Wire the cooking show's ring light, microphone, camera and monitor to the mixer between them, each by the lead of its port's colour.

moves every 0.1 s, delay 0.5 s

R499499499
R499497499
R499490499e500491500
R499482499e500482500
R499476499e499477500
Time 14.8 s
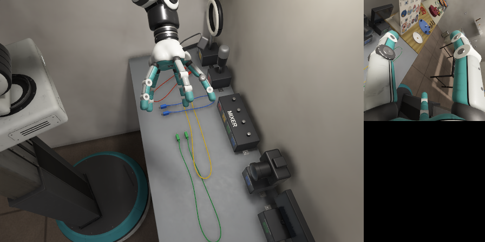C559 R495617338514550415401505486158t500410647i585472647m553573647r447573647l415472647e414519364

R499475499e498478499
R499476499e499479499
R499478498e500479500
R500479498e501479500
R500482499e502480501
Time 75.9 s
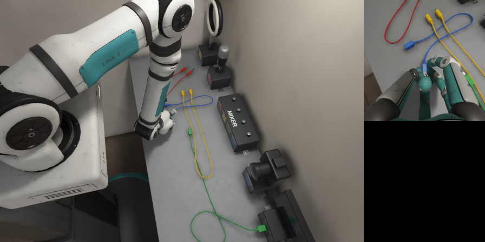C559 R483721387519576562538552424017t500516624i523493647m508508648r513484592l490494648e490576370

R502500490500482501500
R503500491500482501500
R503500491500482500500
R502501491501482500500
R501503491500482500500
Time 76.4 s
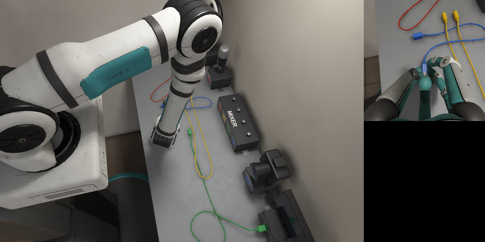C559 R484721382498576564561552440017t500516625i523493647m508508648r513483591l490494648e503574353

R501504492500482500500
R501509495500483500500
R501512497500485500500
R500508498500490500500
hold
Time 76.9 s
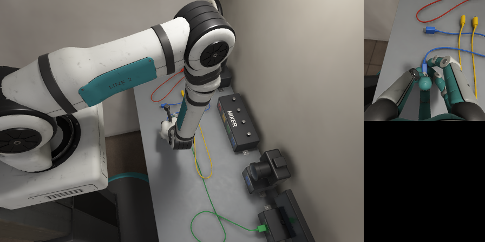C559 R485722377476576560577553464017t500516624i523493647m508508648r513483592l490494648e508573343

R499499499
hold
Rm501503499l498500499
Rm506509501l490497501
hold
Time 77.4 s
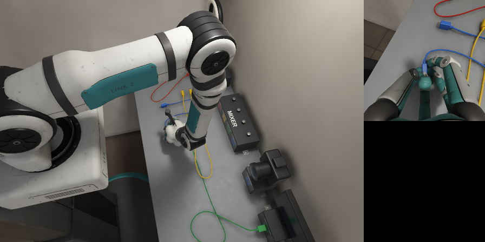C559 R485727375462576552584552484017t500516625i523493647m508508648r513483592l490494648e509577342

Rm507508500l490497500
Rm505508500l492498500
Rt500503497m503505499l495500499
Rm501504499l497501499
hold
Rm499501499
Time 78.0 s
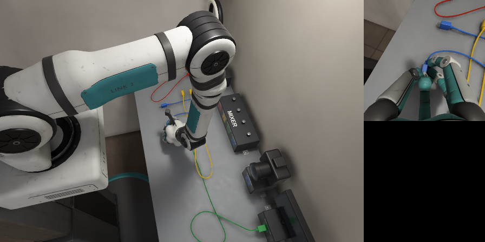C559 R485727375462576552584552484021t500516625i523493647m512514649r513483591l484492648e509577342

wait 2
R499488499500502500500
R499477499500505500500
R500476500500510500500
R499480501501515501500t500503496
R499486501501518501500
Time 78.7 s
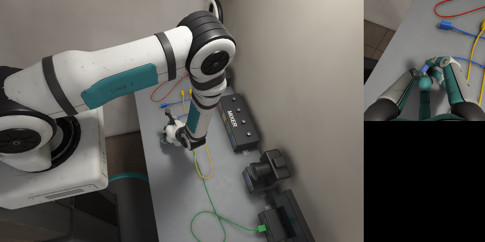C559 R485726375462576552584552484027t500516625i523493647m515521647r513483591l477492647e509577342

R500491501501519500500
R500495501501519500500
R499496502501519500500
R499497502501519500500
R499497502501519500500
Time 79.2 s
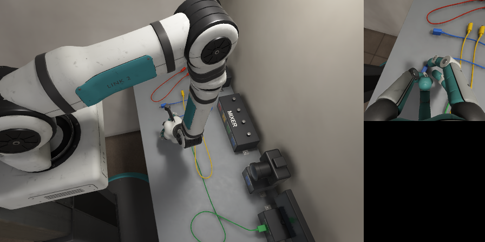C559 R485718376470576557580553473026t500516625i523493647m515521647r513483591l477492647e508568341

R499497501501519500500
R499497502501519499500
R499498502501519499500
R499498503500519500500
R499498503501519500500
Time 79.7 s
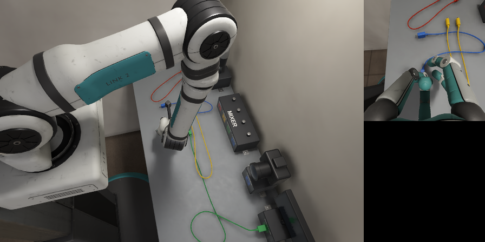C559 R486715377491575565565554447026t500516625i523493647m515521647r513483591l477492647e507567343

R499499502501519499500
R499499502501519499500
R500498503501519499500
R500499503500519499500
R499499503500519499500
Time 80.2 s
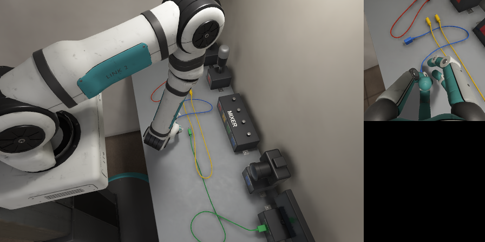C559 R487714379515575565543554428026t500516624i523493647m515521647r513483591l477492647e502569353

R499499503501519499500
R499499503501519499500
R499499503500519499500
R499499504500519499500
R499499504500519499500
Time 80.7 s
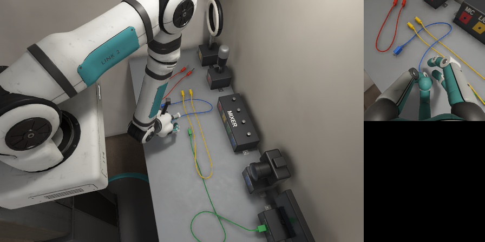C559 R488713381537574557516555418026t500516625i523493647m515521647r513483591l477492647e489572370

R499499504500519499500
R500499504500520499500
R500499504500520499500
R500499503500519499500
R500499504500519500500
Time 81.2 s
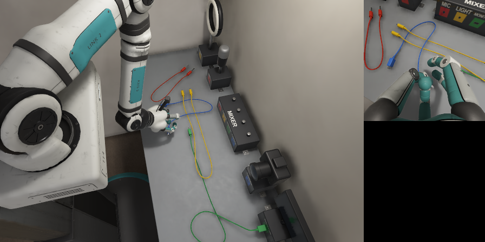C559 R488713383555572541487556418026t500516624i523493647m515521647r513483591l477492647e468572385

R500499504500519500500
R500499504500519499500
R499500504500519499500
R499500504500519499500
R500499504499519499500
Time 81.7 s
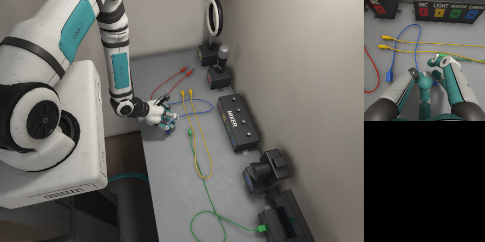C559 R488713384567571519460557428026t500516625i523493647m515521647r513483591l477492647e452569392

R500500504499519499500
R500500504500519500500
R500500504500519500500
R500499504500519499500
R499500504500519499500
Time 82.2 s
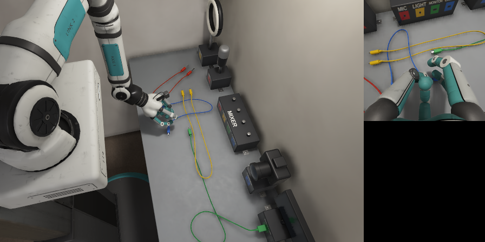C559 R488713387571571495438558447027t500516624i523493647m515521647r513483591l477492647e445567393

R500500504499519500500
R500500503499519500500
R500500503500519499500
R500500504500519499500
R500500504499519500500
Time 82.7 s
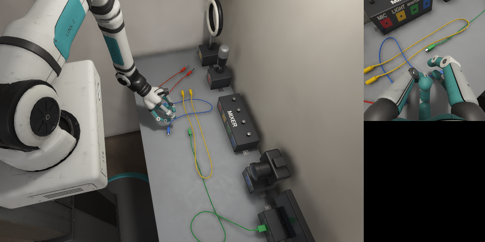C559 R488714389565570470424558471026t500516625i523493647m515521647r513483591l477492647e445569393

R500500504499519500500
R500500504500519499500
R500500503500518499500
R500499502500511500500
hold
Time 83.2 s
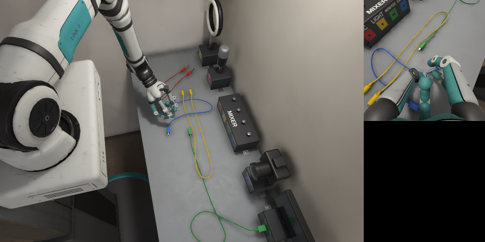C559 R488714391551569448419559499027t500516624i523493647m515521647r513483591l477492647e448573393

hold
hold
R500499501500508500500
R500500503499516500500
R501500504499519500500
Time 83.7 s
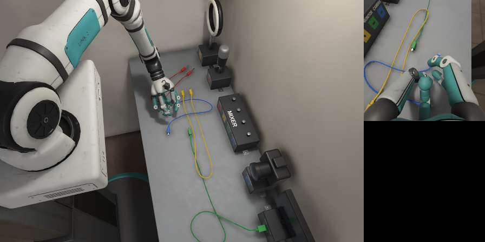C559 R488714393533568435423559523026t500516625i523493647m515521647r513483591l477492647e454579392

R501500503499519500500
R500500503500519499500
R500500502500517500500
R500500501500510500500
R500499500500504500500
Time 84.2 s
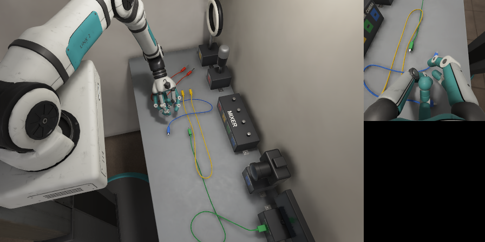C559 R487714394525568431426559532027t500516625i523493647m515521647r513483591l477492647e456582391

hold
hold
Ri490503500m505507500
hold
Ri490503500
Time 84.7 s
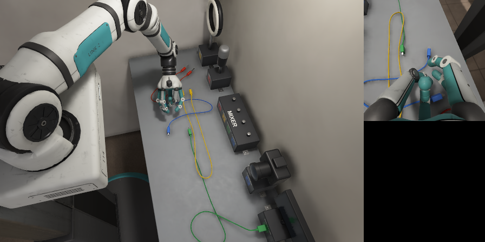C559 R487715396503567426439560552026t500516624i523493647m515521647r513483591l477492647e462589388

Ri490503499
hold
hold
hold
hold
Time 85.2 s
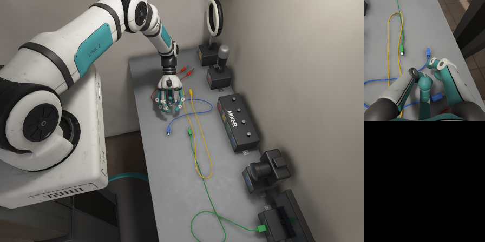C559 R487715396503567426439560552031t500516625i516495647m519527647r513483591l477492647e462589388

hold
R501501488500501500500
R503504476500502500500
R504508467500503500500
R505512465500503500500
R503518474500502499500
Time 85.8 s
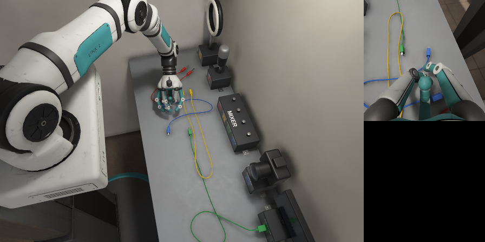C559 R487715396503567426439560552032t500516624i508497646m520528647r513483591l477492647e462589388

R501520486
R499517495500500500500
R498511497
R496504498
R494499498
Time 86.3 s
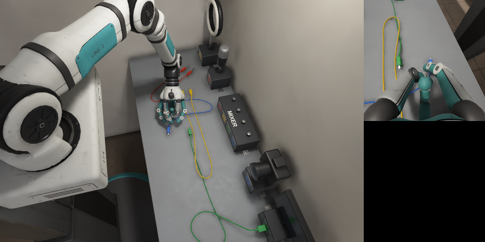C559 R489720382499567426442560554032t500516625i508497646m520528647r513483591l477492647e467587386

R492497499
R491496499
R491496499
R491497499
R491498499
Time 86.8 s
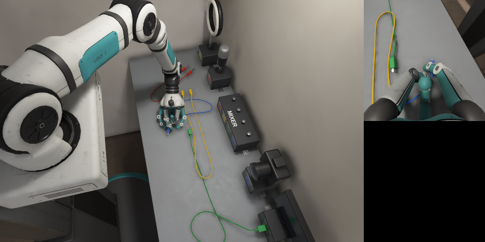C559 R488726380499567425442560555032t500516625i508497646m520528647r513483591l477492647e468594385

R491500498
R492501496
R492502495
R494502495
R495502496
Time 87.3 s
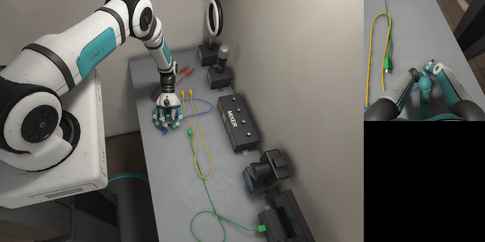C559 R484725380499567426442560555032t500516624i508497646m520528647r513483591l477492647e466591387

R497501497
hold
hold
Ri504499501m497496500l502501500
Ri504499500m493492501
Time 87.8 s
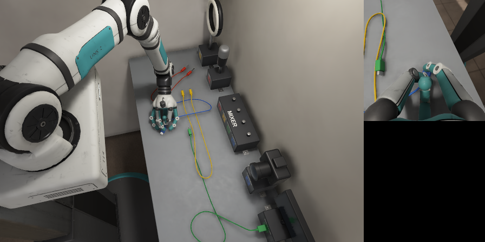C559 R480726378499567425442560554032t500516625i508497646m520528647r513483591l477492647e464591388

Ri503499500m493492501
hold
hold
Rm497496500
hold
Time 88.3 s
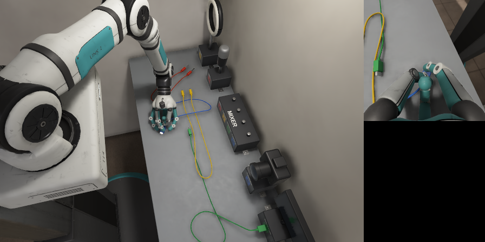C559 R480727378499567426442560555031t500516624i509497647m519526647r513483591l478492647e464591388

hold
Rm497496500
Rm496495499
Rm495495499
Rm495495499l500501499
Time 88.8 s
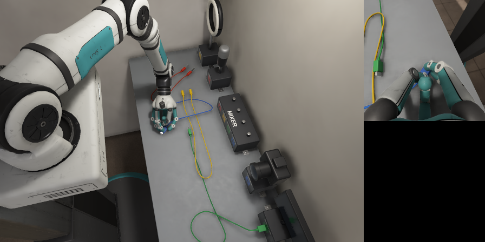C559 R480727378499567425442560555024t500516625i511496646m513519648r513483591l479493647e464591388

hold
Rl501502498
R499500499
R499501499l503502499
hold
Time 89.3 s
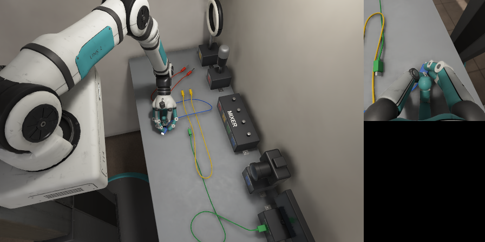C559 R480727378499567425442560555021t500516624i511496646m510515649r513483591l478493647e464591388

hold
Ri507498500m497495498l509502500
Ri510497500m489484489l517505493
Ri510497500l518506490
Ri504499500m488487489
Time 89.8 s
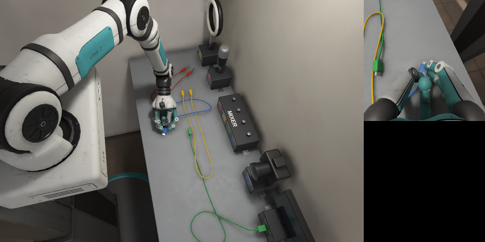C559 R480727378499567425442560555019t500516625i511496646m508513649r513483590l479493646e463592388

Ri499500500m486490490l513508491
Rm484491490l512507492
hold
Rl513505492
hold
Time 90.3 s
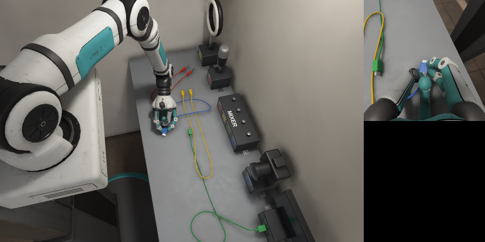C559 R480727378499567426442560555018t500516624i520493646m511508648r513483591l484493646e463592388

hold
hold
R499489499500496500500
R499477499500492499500
R500467498500487499500
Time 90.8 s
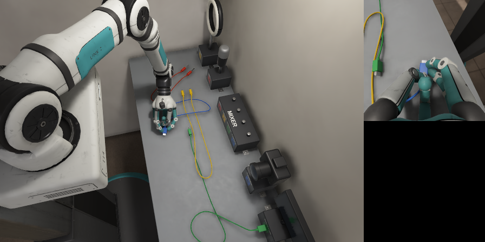C559 R480727378499567426442560555018t500516625i518494646m511509648r513483591l484493645e463592388

R503465494500484499500
R509472487500482500500
R516482480500481500500
R523491474500481499500
R526497470500481498500
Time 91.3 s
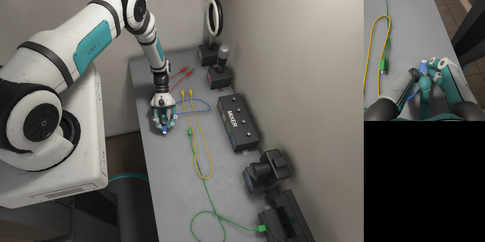C559 R480721378506567426438561550018t500516624i518494646m511509648r513483591l484493645e462586389

R527501469500481499500
R528501469500481499500
R528501469500481499500
R528501468501481499500
R528501468501481499500
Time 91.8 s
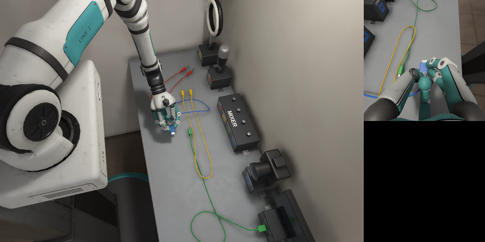C559 R489711369531567432425561526018t500516624i518494646m511509648r513483591l484493645e460570389

R528501468501481499500
R528501468500481498500
R528501468500481498500
R528502468501481499500
R529502468501481499500
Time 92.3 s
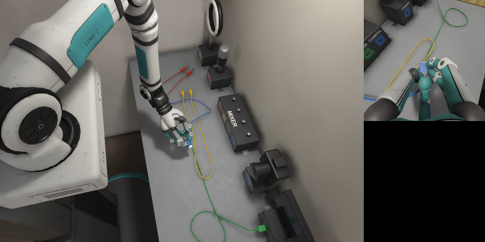C559 R505711353553567448421562499018t500516625i518494646m511509648r513483591l484493645e469568384

R528501468501481499500
R528501469501481499500
R528501470501482499500
R527501470502482499500
R527501470502482499500
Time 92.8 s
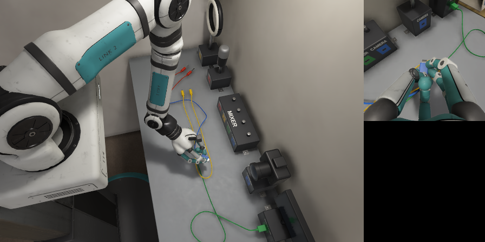C559 R520713337568567470427562473018t500516624i518494646m511509648r513483591l484493645e488570370

R529502470501481499500
R530505476501481499500
R531509483501481499500
R527511491501483499500
R523511498501486499500
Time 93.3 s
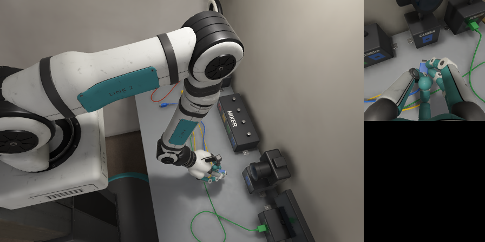C559 R535714322574567495440563451018t500516624i518494646m511509648r513483591l484493645e511573336

R514507501500491500500
R505502500
hold
hold
hold
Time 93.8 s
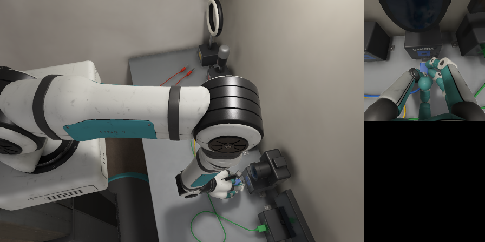C559 R550718314572566520459564435018t500516624i518494646m511509648r513483591l484493645e515575301

Ri498501500m491493495l510505499
Rm487487488l515507493
hold
Rm486488488l516507491
Ri498502501m486489490
Ri497503500m486490490
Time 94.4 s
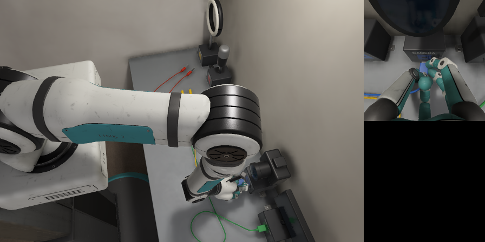C559 R553719314571566524463564433018t500516625i518494646m511509648r513483591l484493645e515576298

Ri496503500
hold
hold
hold
Ri500499498m492494497l510506499
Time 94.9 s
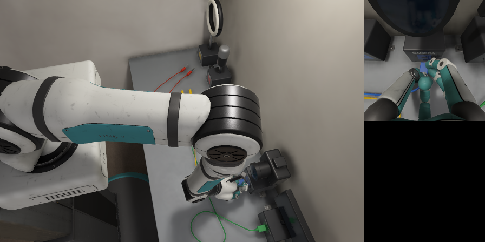C559 R553719314571566524463564433018t500516624i517494647m512508647r513483591l484492647e515576298

Ri500499497m486486488l518508490
Ri502498497
Ri501499499l518507489
Rm484488487l516508490
Ri500502502m483489488
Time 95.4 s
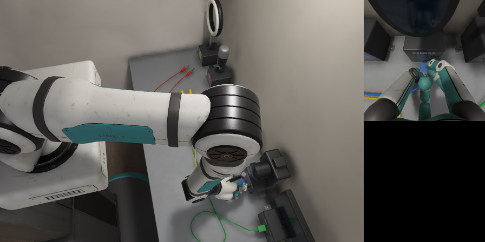C559 R553719314571566524463564433018t500516625i515495648m511509647r513483591l484492647e515576298

Ri497504502
hold
hold
hold
R500500500504496501500i500499497
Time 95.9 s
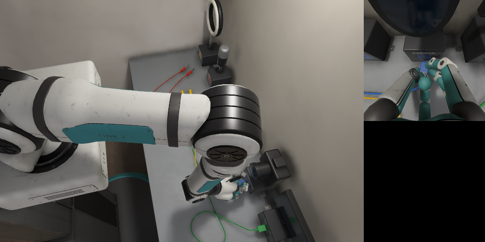C559 R553719314571566524463564433019t500516624i517493645m513508647r513483591l486492648e515576298

R500500499507493502500i502497498
R500499498509492502500i504496498
R499499498508492502500i502498498
R499499499505494502500i499500500
Ri498502501
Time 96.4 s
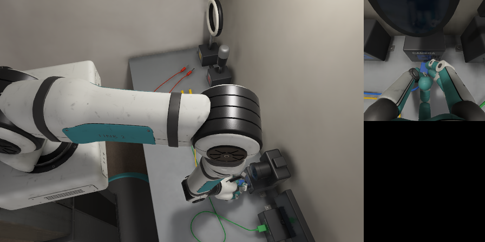C559 R553719314571566524463564433019t500516625i515496648m511509647r513483591l485492648e515576298

hold
hold
hold
R499499499
R500500499499500499500
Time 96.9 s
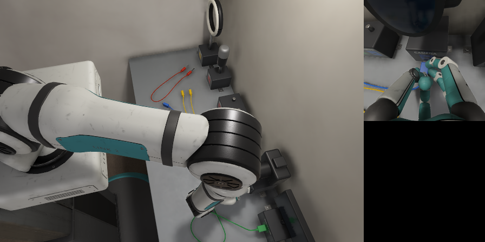C559 R553720314564565541469571437019t500516624i518493645m512509647r513483591l485492648e514577288

R501500500498501497500
R502500501498501497500
R503500501499500498500
R504500501
R504499501
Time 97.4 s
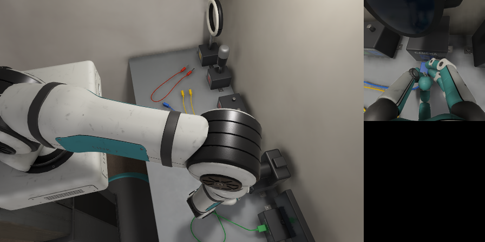C559 R553720314564565541469571437019t500516624i516494647m512509647r513483591l485492648e514577288

R504498501
R504498501
R505499501
R505499501
R505498501
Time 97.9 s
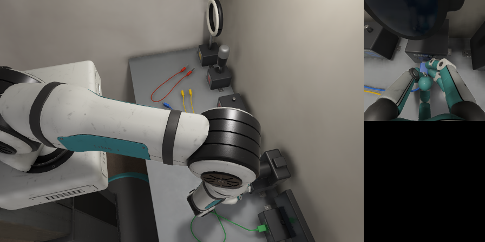C559 R555720315566563540471571435018t500516624i516494647m511509647r513483591l485492648e514578289

R506498501
R506498502
R504499502
R504499501t500505492i501499501
R504499501t500506488i502498502
